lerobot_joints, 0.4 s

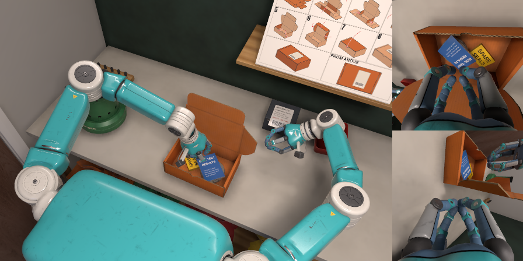R joints 75 51 -71 57 140 -85 -41, 542 -212 1006, -24 73 -64, 62 62 48, 4, tips 0 -9 122, 8 0 121, 0 8 122, -8 0 122. L joints 102 35 -89 107 87 -60 48, 419 -12 990, 21 -25 -95, -63 70 -33, 13, tips 0 13 123, 13 0 123, 0 -13 123, -13 0 123. Torso joints 455. Base. Camera -163 -227 1945, 56 23 -80, 39 -92 1
{"right_j1.pos": 75.2, "right_j2.pos": 51.1, "right_j3.pos": -70.7, "right_j4.pos": 56.8, "right_j5.pos": 140.2, "right_j6.pos": -85.0, "right_j7.pos": -40.9, "right_grip.pos": 3, "right_thumb_x.pos": 0.0, "right_thumb_y.pos": -9.0, "right_thumb_z.pos": 122.1, "right_index_x.pos": 8.0, "right_index_y.pos": 0.0, "right_index_z.pos": 121.5, "right_middle_x.pos": 0.0, "right_middle_y.pos": 8.2, "right_middle_z.pos": 122.1, "right_ring_x.pos": -7.6, "right_ring_y.pos": 0.0, "right_ring_z.pos": 121.7, "left_j1.pos": 101.5, "left_j2.pos": 34.8, "left_j3.pos": -88.9, "left_j4.pos": 107.3, "left_j5.pos": 86.5, "left_j6.pos": -59.7, "left_j7.pos": 47.8, "left_grip.pos": 10, "left_thumb_x.pos": 0.0, "left_thumb_y.pos": 13.5, "left_thumb_z.pos": 123.5, "left_index_x.pos": 13.5, "left_index_y.pos": 0.0, "left_index_z.pos": 122.9, "left_middle_x.pos": 0.0, "left_middle_y.pos": -13.0, "left_middle_z.pos": 123.2, "left_ring_x.pos": -12.9, "left_ring_y.pos": 0.0, "left_ring_z.pos": 123.0, "t1.pos": 455.0, "forward.pos": 0.0, "left.pos": 0.0, "turn_left.pos": 0.0}

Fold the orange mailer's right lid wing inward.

{"right_j1.pos": 76.6, "right_j2.pos": 45.5, "right_j3.pos": -70.4, "right_j4.pos": 54.1, "right_j5.pos": 138.3, "right_j6.pos": -82.7, "right_j7.pos": -38.4, "right_grip.pos": 0, "right_thumb_x.pos": 0.0, "right_thumb_y.pos": -4.6, "right_thumb_z.pos": 119.9, "right_index_x.pos": 3.2, "right_index_y.pos": 0.0, "right_index_z.pos": 119.8, "right_middle_x.pos": 0.0, "right_middle_y.pos": 2.8, "right_middle_z.pos": 119.2, "right_ring_x.pos": -2.2, "right_ring_y.pos": 0.0, "right_ring_z.pos": 119.1, "left_j1.pos": 98.4, "left_j2.pos": 24.1, "left_j3.pos": -94.0, "left_j4.pos": 98.8, "left_j5.pos": 80.3, "left_j6.pos": -60.9, "left_j7.pos": 50.7, "left_grip.pos": 10, "left_thumb_x.pos": 0.0, "left_thumb_y.pos": 12.9, "left_thumb_z.pos": 123.4, "left_index_x.pos": 12.9, "left_index_y.pos": 0.0, "left_index_z.pos": 122.9, "left_middle_x.pos": 0.0, "left_middle_y.pos": -12.5, "left_middle_z.pos": 123.3, "left_ring_x.pos": -13.4, "left_ring_y.pos": 0.0, "left_ring_z.pos": 123.0, "t1.pos": 454.7, "forward.pos": 0.1, "left.pos": 0.0, "turn_left.pos": 0.0}
